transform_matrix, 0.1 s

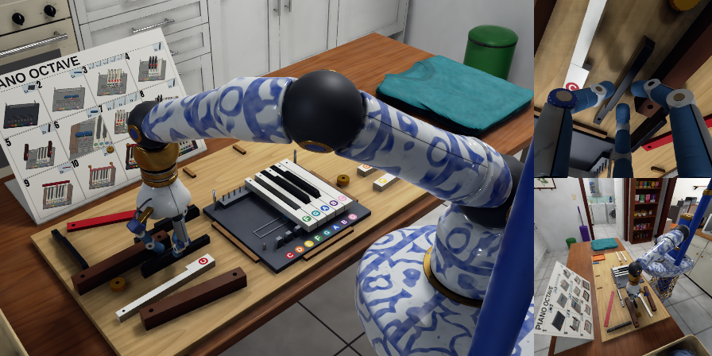R 462 336 54, 0 0 -100, 100 0 0, 23, tips 0 -19 146, 17 10 147, -17 10 146. Base. Camera -248 689 765, 62 -51 -59, -64 -76 -2
matrix: 0.004 1.000 -0.003 0.462 1.000 -0.004 0.001 0.336 0.001 -0.003 -1.000 0.054; gripper: 0.023; thumb: 0.000 -0.019 0.146; index: 0.017 0.010 0.147; middle: -0.017 0.010 0.146
base: 0.000 0.000 0.000

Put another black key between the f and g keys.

matrix: -0.001 1.000 -0.002 0.462 1.000 0.001 0.001 0.336 0.001 -0.002 -1.000 0.049; thumb: 0.000 -0.020 0.146; index: 0.016 0.010 0.146
